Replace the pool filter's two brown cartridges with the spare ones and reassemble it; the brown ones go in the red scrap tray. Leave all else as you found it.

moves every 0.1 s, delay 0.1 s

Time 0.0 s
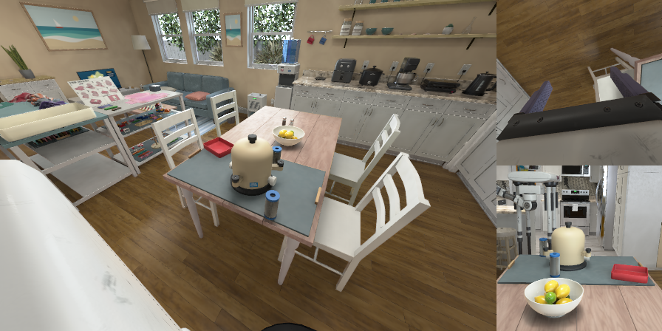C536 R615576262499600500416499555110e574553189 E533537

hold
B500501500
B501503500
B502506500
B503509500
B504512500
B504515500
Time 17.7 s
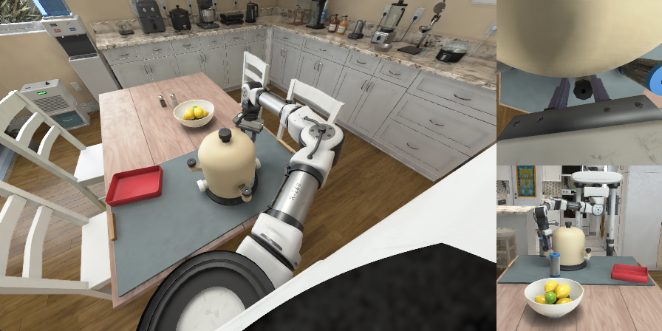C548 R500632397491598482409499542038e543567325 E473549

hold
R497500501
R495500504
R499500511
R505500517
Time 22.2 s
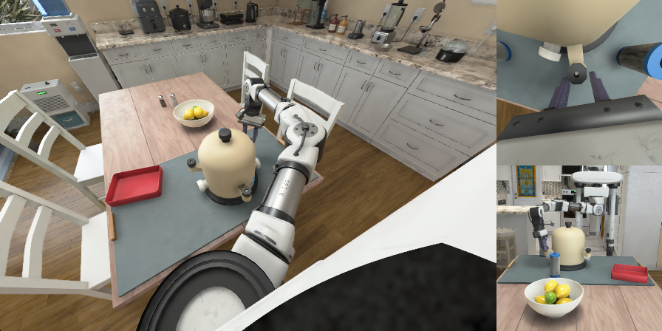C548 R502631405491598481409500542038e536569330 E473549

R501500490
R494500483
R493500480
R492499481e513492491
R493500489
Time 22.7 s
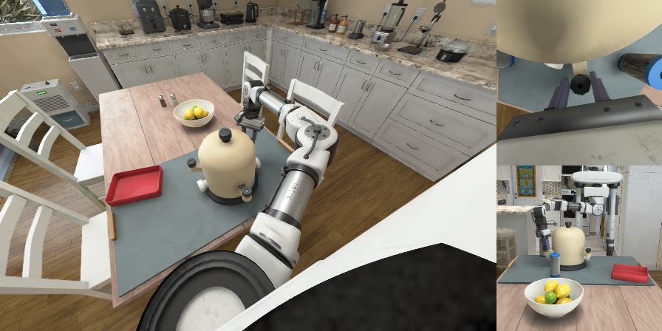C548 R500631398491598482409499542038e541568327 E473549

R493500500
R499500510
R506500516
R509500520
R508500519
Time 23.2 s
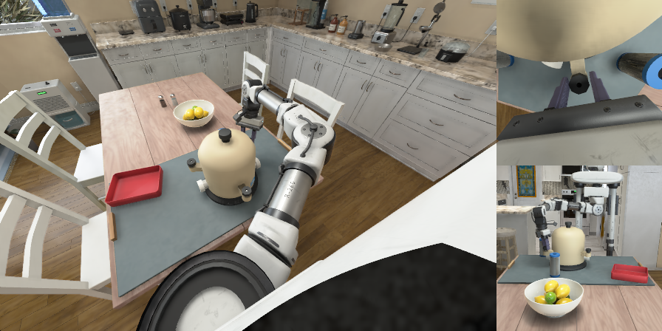C548 R501631402491598481409500542038e539568328 E473549

R507500510
R507500500
R502500490
R494500484
R492500480e515493491
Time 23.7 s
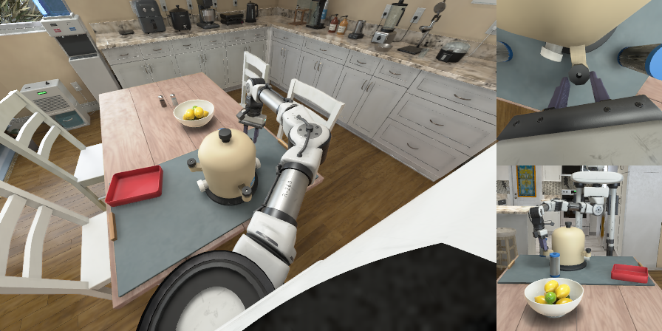C548 R502631403491598482409499542038e538569329 E473549

R493500480
R496500487
R499501496
hold
hold
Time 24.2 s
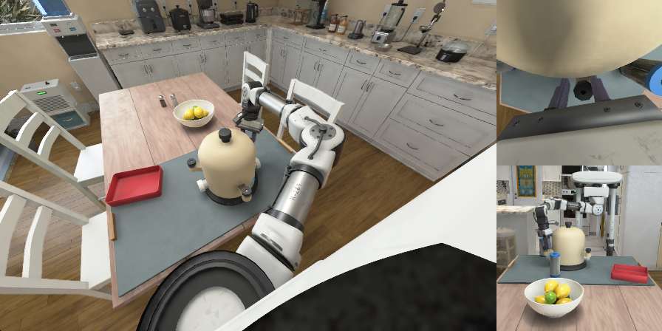C548 R500631396491598481409500542038e543567325 E473549

hold
R497500501
R494500504
R499500511
R505500515
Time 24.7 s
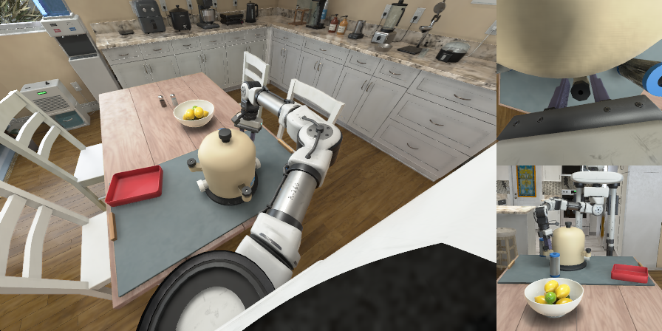C548 R499631398491598481409500542038e542567326 E473549

R506500511
R504500503
hold
hold
hold
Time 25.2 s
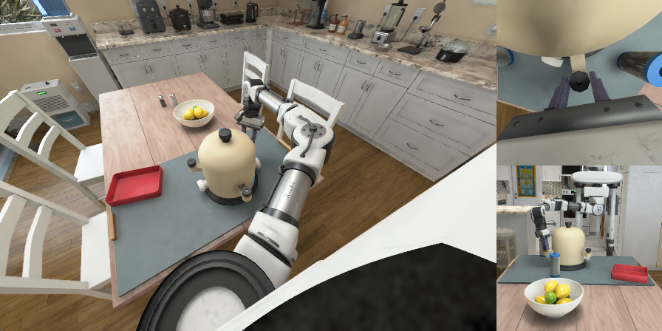C548 R501631401491598481409500542038e539568328 E473549

R500500500500500500492
hold
hold
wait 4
R500498500500500500492
R500496500
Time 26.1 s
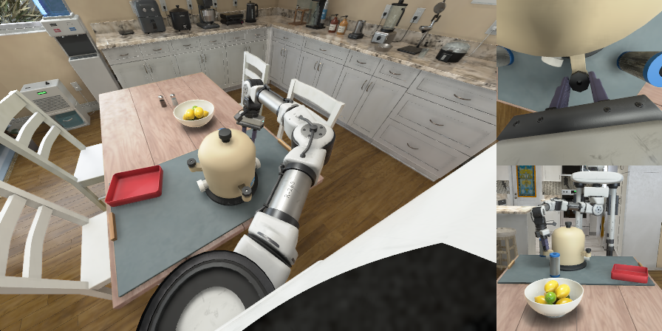C548 R501631401491598481409500542035e539568328 E473549

hold
hold
hold
R501488500
R504478499500499500500
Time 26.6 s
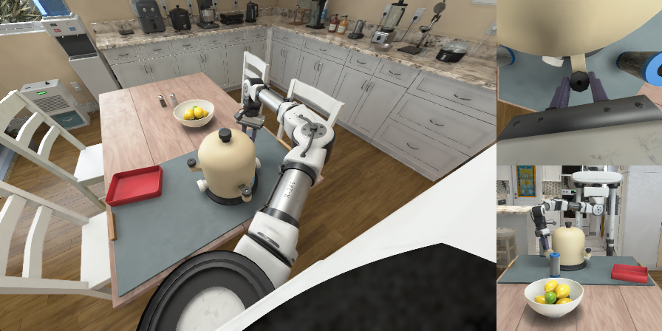C548 R501630401491598481409500542035e539568328 E473549

R518482496500493500500e507488493
R532496493500487500500e513493491
R539513492500484500500
R538527492499484499500
R532537493499487499500
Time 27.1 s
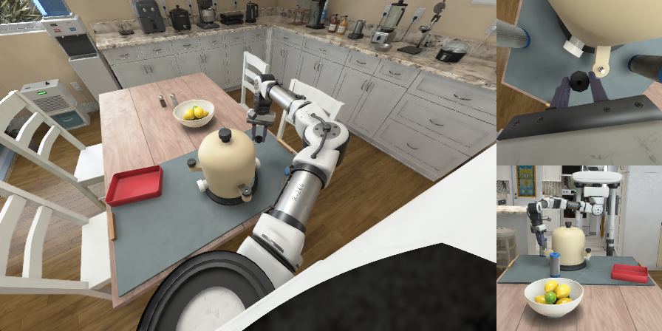C548 R515628398494598480403499524035e544565324 E473549

R525542495500490500500
R518546497500493500500e506520497
R512548498500496500500
R506543499500498500500
R503535499
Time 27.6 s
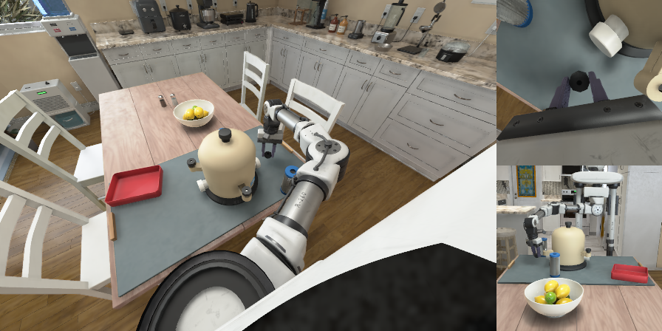C548 R525651396497598479400499510035e549576322 E473549

R500523500
R500514500501500499500
R500506500
hold
hold
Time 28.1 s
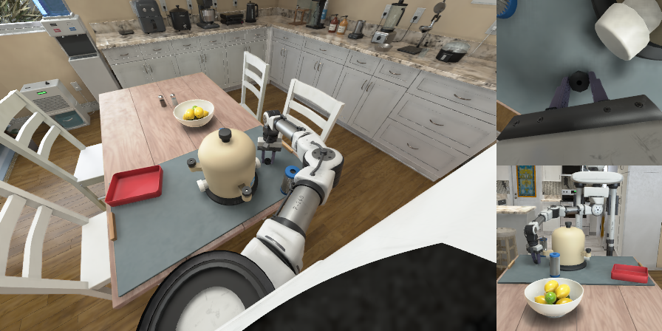C548 R525660396498598480400500509035e548583322 E473549

R500501500500500500517
hold
hold
hold
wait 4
R500486500500499500500e501491500
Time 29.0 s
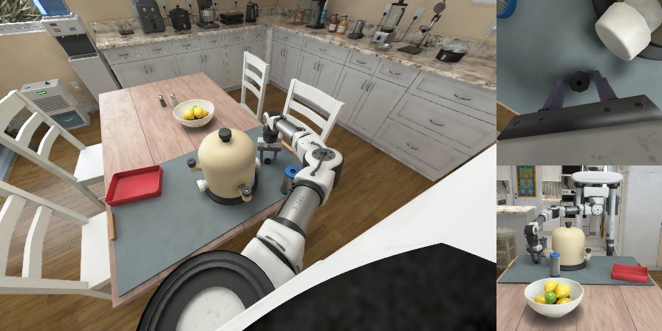C548 R525661396498598480400500509052e549583322 E473549

R500472500500497500500
R501458500500495500500e502476499
R500450500500493500500e501472499
R500446500500492500500e500471498
R500446499499492500500e498472497
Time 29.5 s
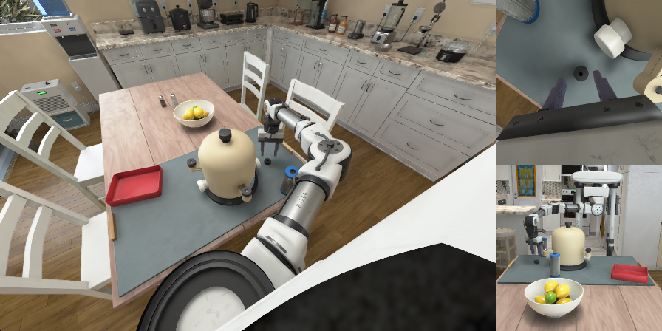C548 R526641396500598480400500501052e550571321 E473549

R501445499499492500500e496472498
R500445500500492500500e495474499
R498446499500491500500e494476499
R495447498500489500500e491473500
R488449496499487500500
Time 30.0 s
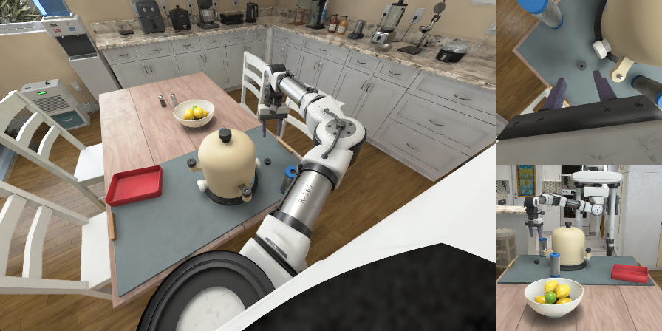C548 R526614396503598480401500486052e548559320 E473549

R482452494499485500500
R476461492500483500500
R471471490500481500500e491482499
R467479489500481500500e491485500
R465485489500481500500e491489501
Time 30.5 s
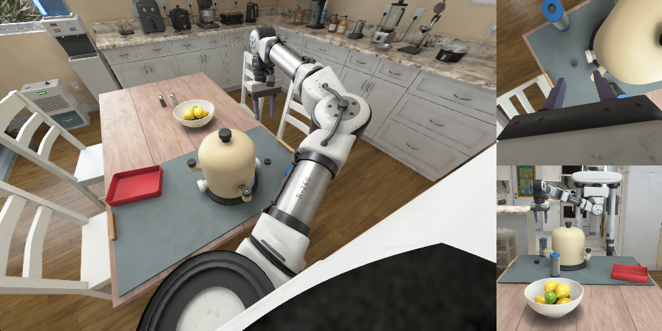C548 R515591392509598481409500458052e543547320 E473549

R464491488500482500500e492493502
R462494488500482500500e491495504
R461497488499481500500e490496504
R461499487499481500500
R460499487500481500500
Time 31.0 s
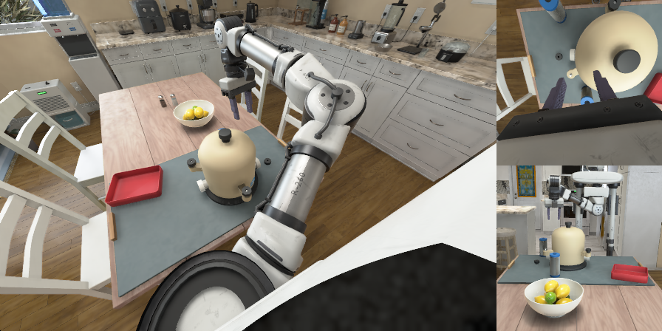C548 R495586386515598486430500429052e538543321 E473549

R460499488500482500500
R460499488500482500500e484497507
R460499488500481500500e483496507
R460500487500481500500e482498508
R460502488500482500500e481501509
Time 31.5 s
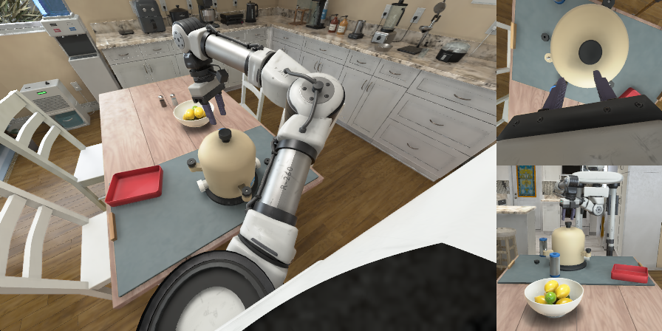C548 R471585378520598493463501407052e528542326 E473549

R461507488500482500500e480503509
R461513488500481500500e480505510
R462522489500482501500e481510511
R465531490499483501500e483514512
R472541492500486500500e488519511
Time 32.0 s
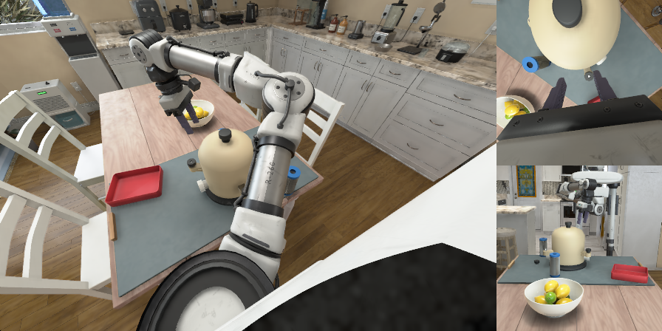C548 R452591372521598499493500400052e519544330 E473549

R480548495500489500500e491523511
R489553497500493500500e497525509
R495552499e500524507
R499544500500499501500e502520505
R500533500
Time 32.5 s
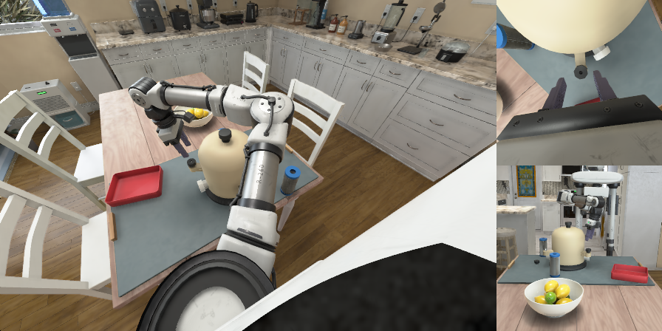C548 R443617369521598502511500401052e515556335 E473549

R500517500
R500505500
R500500500
hold
R500501500
R500506500
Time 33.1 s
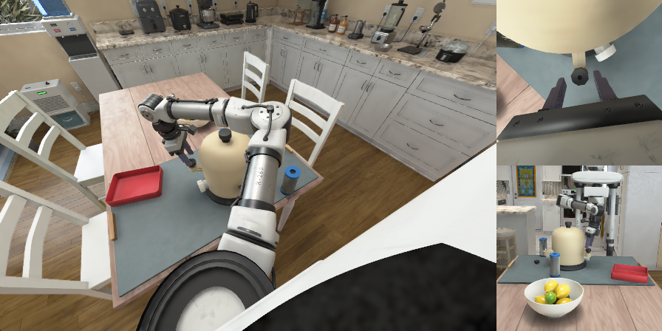C548 R443626369520598502511500401052e515561336 E473549

R501512500
R501515500
R501514500500501499500
R500509500
hold
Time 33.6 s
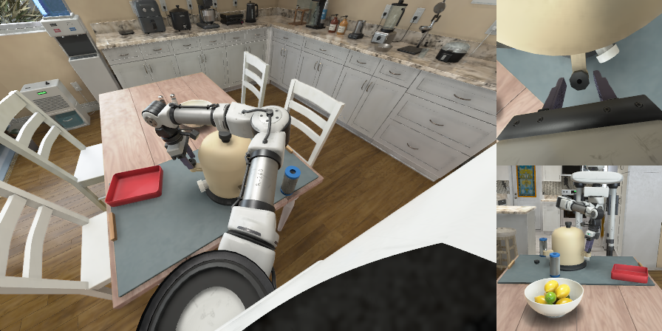C548 R443632369521598502511500401052e515564337 E473549

R500500500
R500500500500500501478
hold
hold
hold
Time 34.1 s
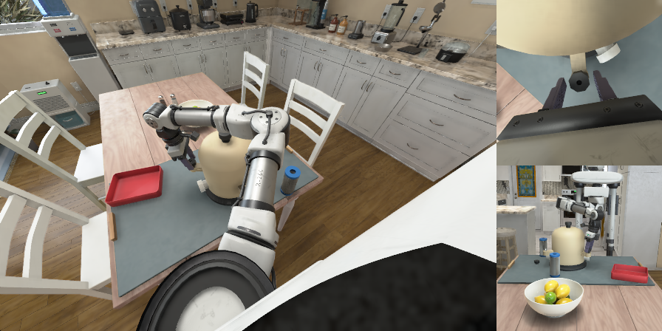C548 R443633369520598502510500401052e515565337 E473549

hold
hold
R500500500501499500500
R500500500501493500500
R500500500500487499495
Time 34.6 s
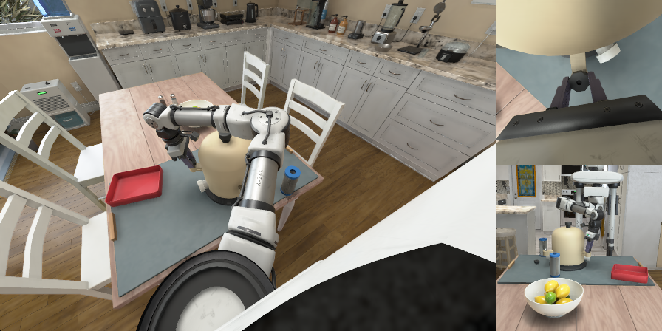C548 R443633369520598502511500401033e515564337 E473549

R500500500500484499500e501496499
R500500500500485499510
R500500500500491500505
hold
R500500500500499499500
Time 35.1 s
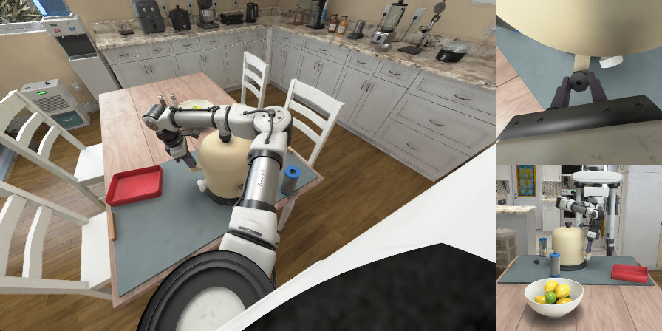C548 R443633369519598507533500406033e517564336 E473549

hold
hold
hold
hold
R492499495
R485499492
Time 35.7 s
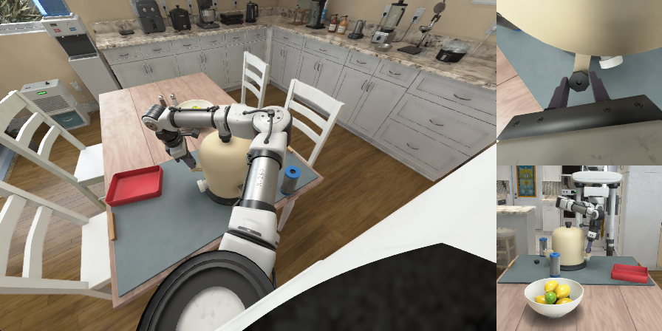C548 R443633369520598507534500406038e516564336 E473549

R487500497
R495500505
R507500508
R517500507
R522500510e517496495
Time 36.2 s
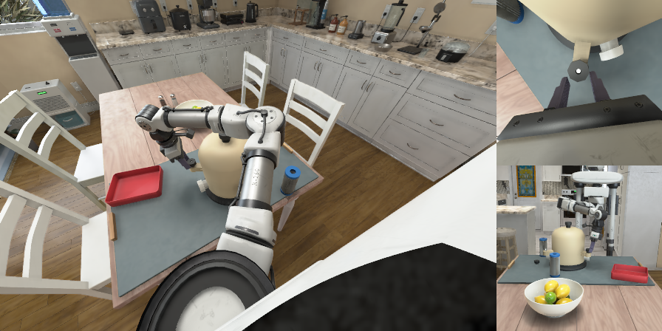C548 R439632368520598506534499406039e513564337 E473549

R521500509
R515500504
R506500497
R493499493
R484500492
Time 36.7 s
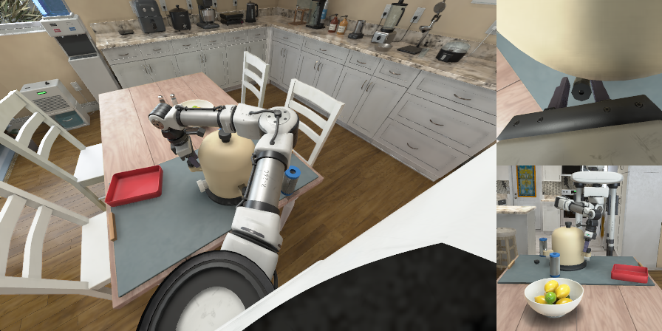C548 R447632370520598507534500406038e520563335 E473549

R479500491
R480500492
R486500497e487499503
R495500504e494497501
R506500507
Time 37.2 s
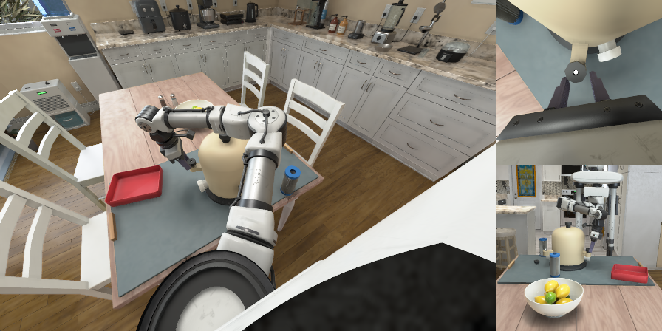C548 R439632367520598507534500406038e513564337 E473549

R516500508
R522500510
R521500510
R514500504
R506500496501500500500
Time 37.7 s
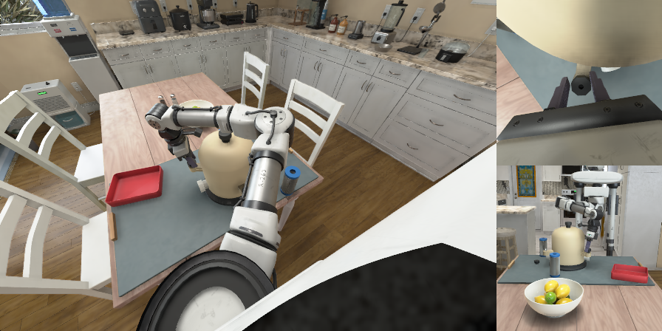C548 R446632371520598506534499406038e518564336 E473549

R494499493
R484499493e488498503
R478500491e483498504
R479500492e484500504
R486500497e488501503
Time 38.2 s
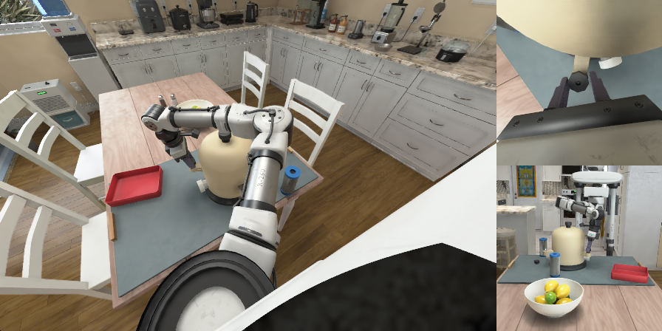C548 R442632368520598508534501406039e516563336 E473549

R495500504e495499501
R507500507
R516500507
R521500510
R521500510
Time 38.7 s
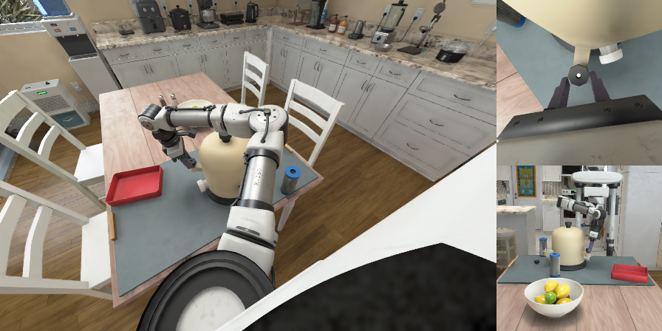C548 R441632369520598507534500406039e515563337 E473549

R515500504
R506500497
R493500493
R484499492
R478500491e484498504
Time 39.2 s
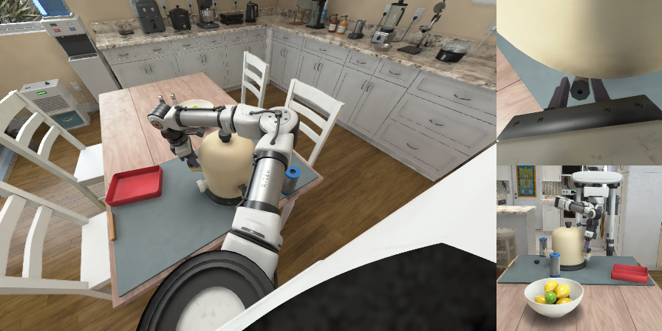C548 R446632370520598507534500406039e519564336 E473549

R479500491e483498504
R486500497e488500503
R495500504
R507500508
R516500507
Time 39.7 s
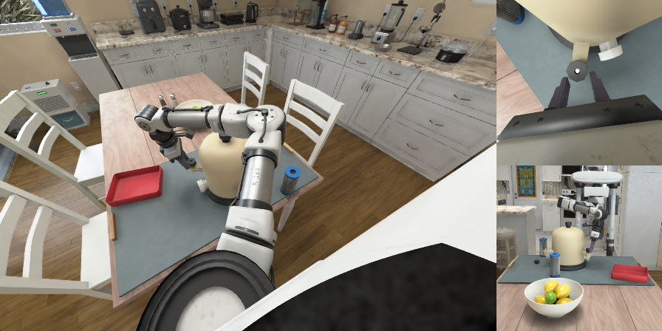C548 R438632368520598507534500406038e513563337 E473549

R521499510
R521500509
R515500504
R506500496
R493499493e497496500
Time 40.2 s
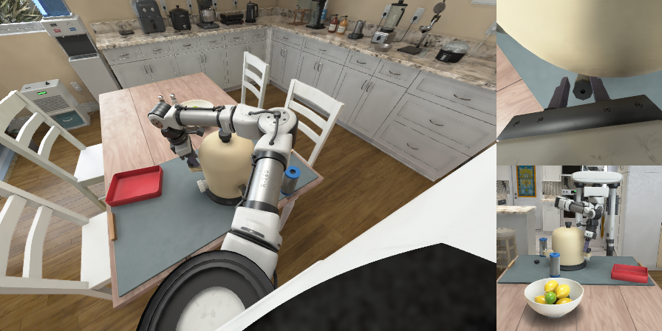C548 R447632371520598507534500406038e520564335 E473549

R484499493e487496503
R479500492e484498504
R479500492
R485500496
R494500504
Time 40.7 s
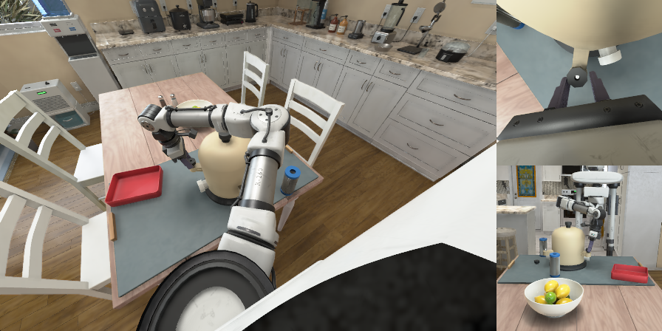C548 R440632367520598507534500406038e514563337 E473549

R507500508
R516500508
R522500510
R521500509
R513500508
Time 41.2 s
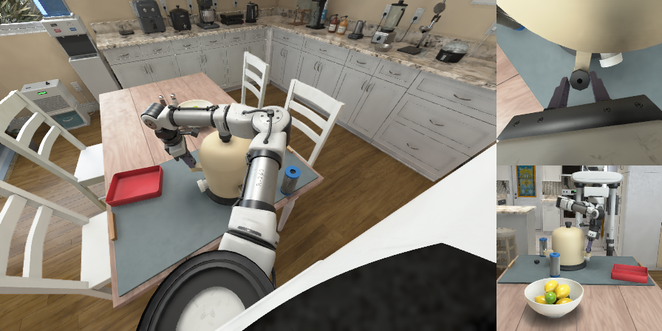C548 R443632370520598507534499406039e517564337 E473549

R505500504
hold
hold
R502500497
R501500493e503495498
